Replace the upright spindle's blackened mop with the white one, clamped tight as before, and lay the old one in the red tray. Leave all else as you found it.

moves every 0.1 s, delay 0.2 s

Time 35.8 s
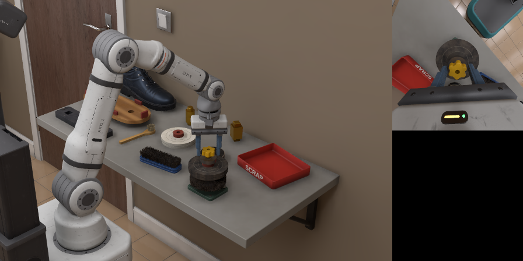C530 R510761678500600500400500501052e448655629

R500500500500500500481
hold
hold
hold
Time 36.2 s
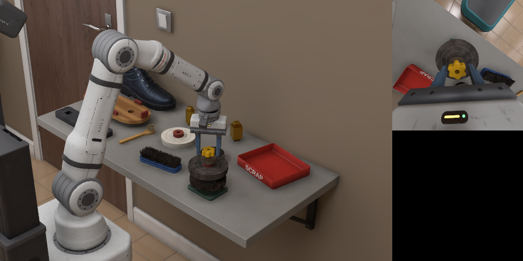C530 R510761678500600500401500512052e448655629

hold
hold
R499499500500496500500
R499499500500477500490
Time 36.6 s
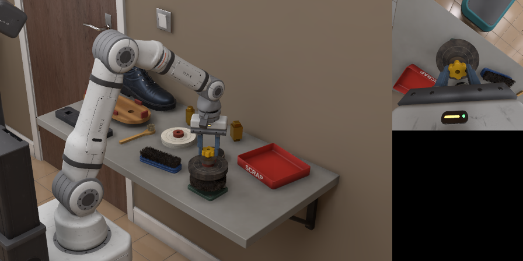C530 R510761678500600500401500512040e448655629

R499499500500457500500
R499499500500448500500
R499499500500446500500
R499499500500445500500
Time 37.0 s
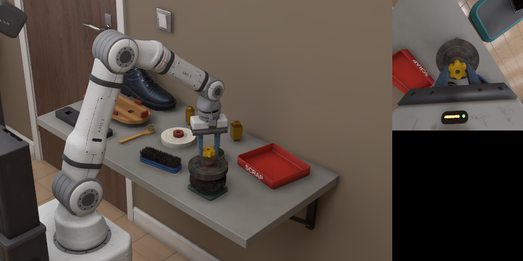C530 R510761678500600500405500470039e448655629

R499499500500445500500
R500499500500445500500
R500499500500445500500
R500499500500445500500
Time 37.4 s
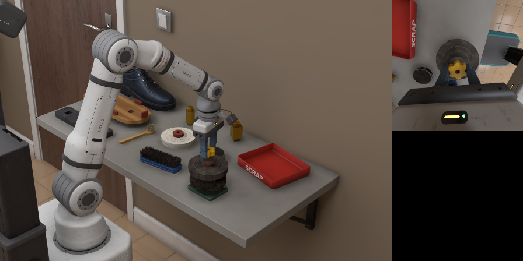C530 R510761678500600500455500411039e447655628

R500499500500446500500
R500498500500446500500
R500498501499445500500
R500498501499445500500
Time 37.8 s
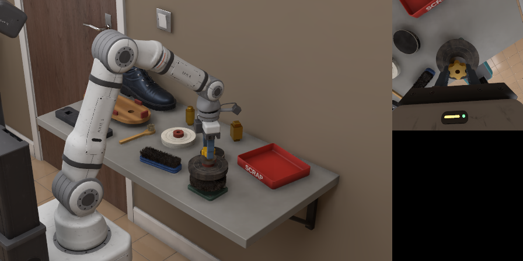C530 R510761678500600500533500406039e447655628

R500498501499445500500
R499498501499445500500
R499498501499445500500
R499498501499445500500
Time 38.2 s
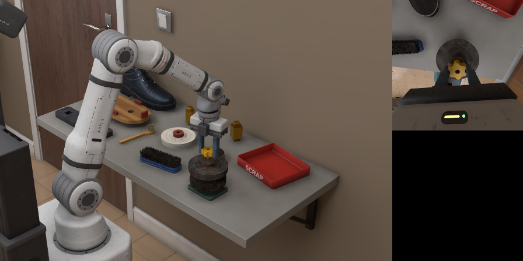C530 R510761678500600500591500459039e447655628

R499498501499446500500
R499498501499446500500
R499498501500445500500
R499498501500445500500
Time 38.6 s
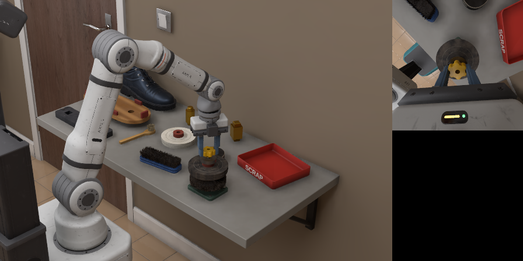C530 R510761678500600500593500537039e447655628

R499497501500445500500
R499497501500445500500
R499499500500445500500
R499500500500445500500
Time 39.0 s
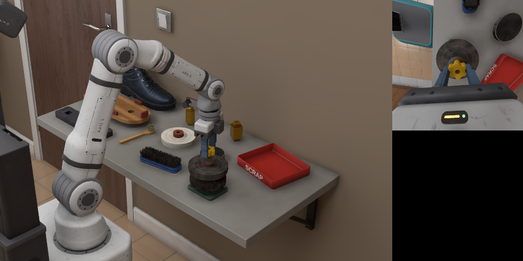C530 R510760678500600500537500593039e447655628

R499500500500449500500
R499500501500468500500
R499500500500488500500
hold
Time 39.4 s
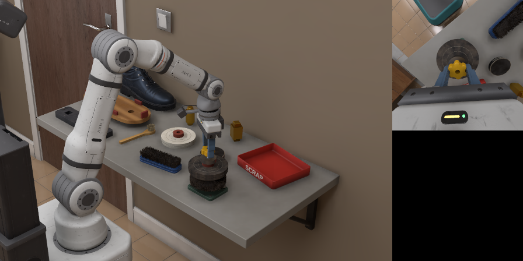C530 R510760678500600500464500593039e447655628

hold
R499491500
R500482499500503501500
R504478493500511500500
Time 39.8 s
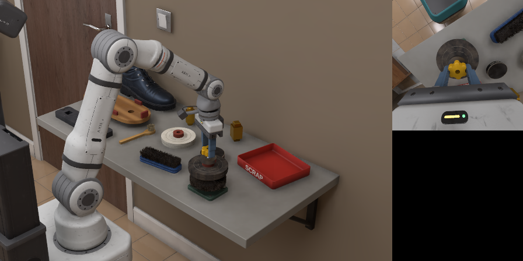C530 R510760678501600500460500592039e447655628

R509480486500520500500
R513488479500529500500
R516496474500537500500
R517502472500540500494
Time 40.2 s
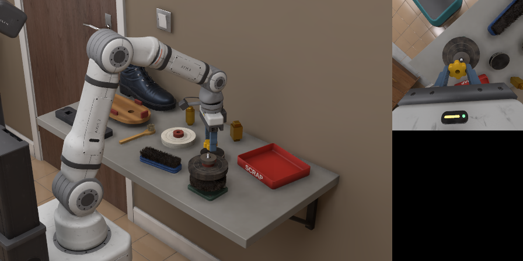C530 R512752674500600500479500598041e445654625

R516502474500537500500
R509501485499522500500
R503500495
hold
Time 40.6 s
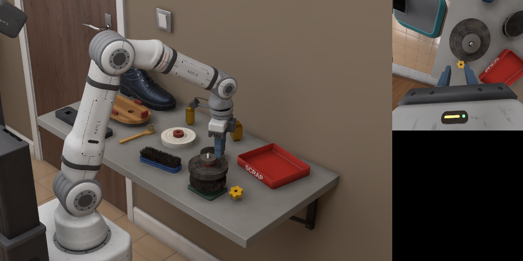C530 R519752663500600501533500595032e446654622

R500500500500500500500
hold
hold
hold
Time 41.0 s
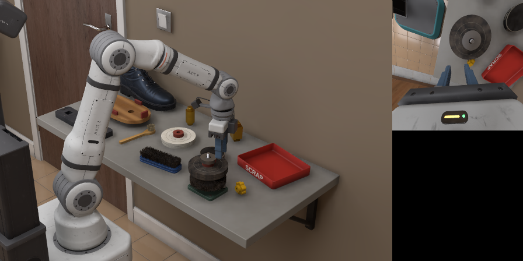C530 R519752663500600500535500594032e447654622

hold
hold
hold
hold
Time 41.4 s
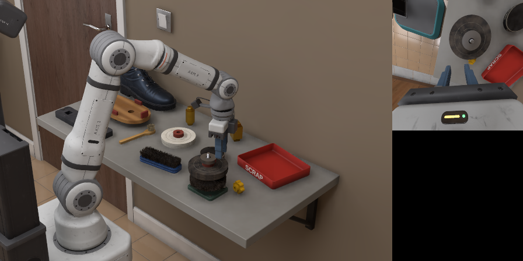C530 R519752663500600500535500594032e447654622

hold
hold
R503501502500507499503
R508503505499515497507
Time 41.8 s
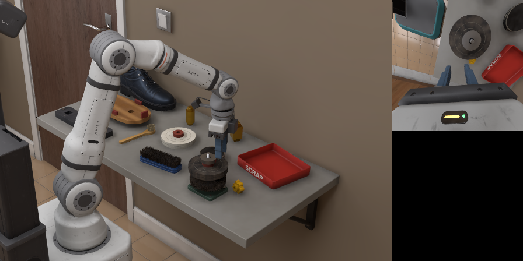C530 R519752663500600500535500594032e447654622

R513506508497525495500
R517508510496533495506
R519508511495539495500
R519509511494541495505
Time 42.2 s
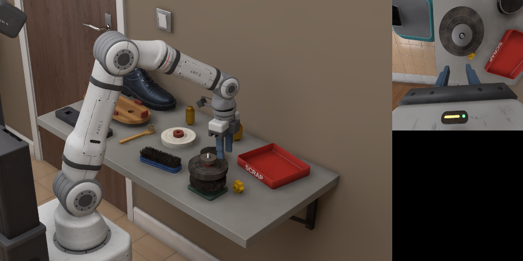C530 R523754665504600497559500581044e449655624

R519509511492541495500
R518510511491541496506
R517513511490541497500
R515516510489541499500
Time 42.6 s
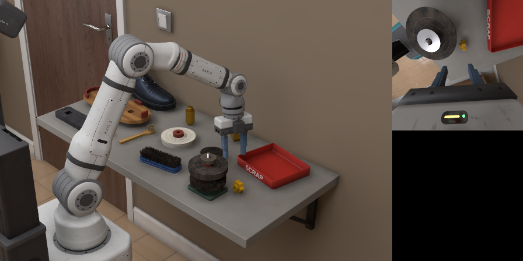C530 R531758670505598483594501534054e458660632

R513519509488540501500
R512522508487540503500
R509526507485539505500
R506531506484538508503
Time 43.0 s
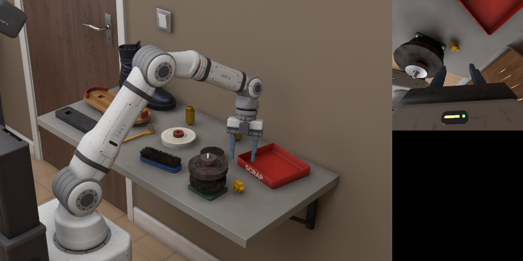C530 R538765675491594467597501475056e471671643

R504534506485535511500
R502534505487532512500
R501527504490524511500
R500517503494516508500
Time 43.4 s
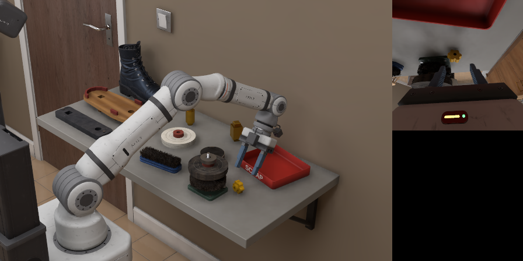C530 R540778678459582460570500428059e490694653

R500508502498508504500
R500502500500503501500
hold
hold
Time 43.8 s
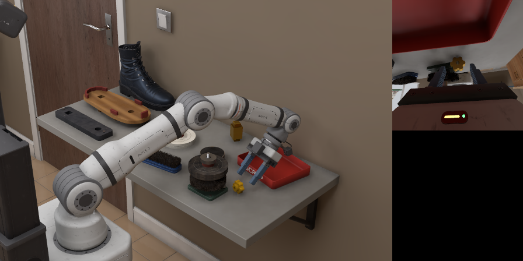C530 R540785679443574464553500415059e499711654

R496505498
R491511495
R488514493
R489514493
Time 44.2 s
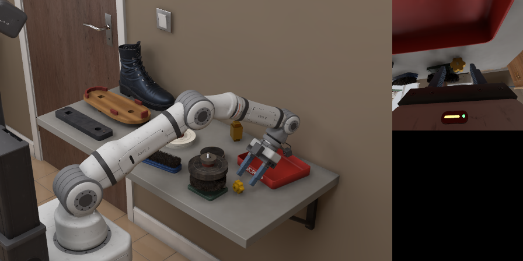C530 R539786678443574465553500415059e499710654

R491512494
R493509496
R496504498
hold
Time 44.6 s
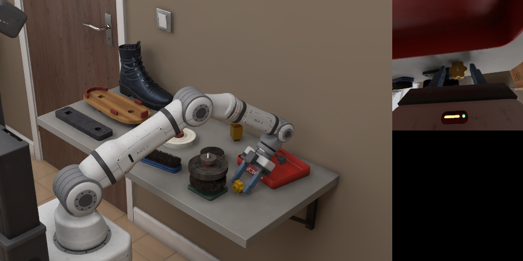C530 R535792675443574465553500415059e498707653

hold
R500499500500501500475
hold
hold
R500500500
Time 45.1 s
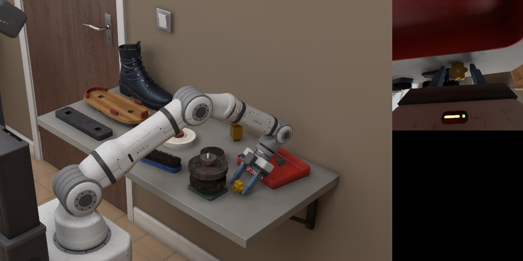C530 R534792675443574465553500415056e497706653

hold
hold
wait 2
R503491499501500497500
R506483498503501494500
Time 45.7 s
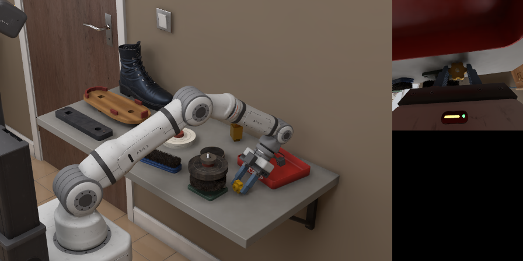C530 R534792675443574465552500415043e497706653

R508478495507503488500
R509481490510504483500
R509487487512504479500
R508494486512504478500
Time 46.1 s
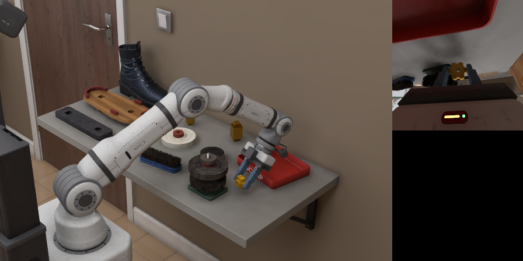C530 R537786674452583472550500413043e494699650

R508498485511504478500
R508499484511504477500
R508500484511503477500
R508500484510503477500
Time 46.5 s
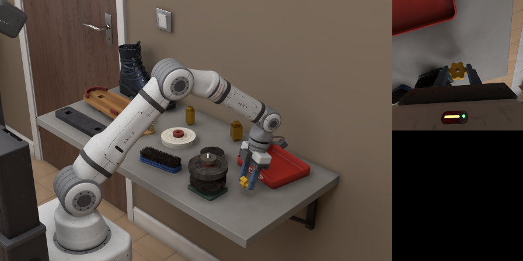C530 R541784668480597490545500411043e484679639

R508499485510504477500
R508498484510504476500
R508498484510504476500
R509498484509504476500
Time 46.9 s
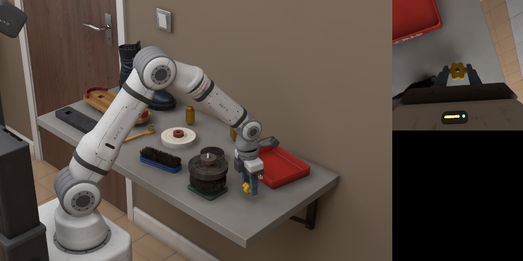C530 R544784661513599506540500408043e473667630

R509499484509503476500
R508500485509503476500
R507506485508503477500
R506511488507502479500
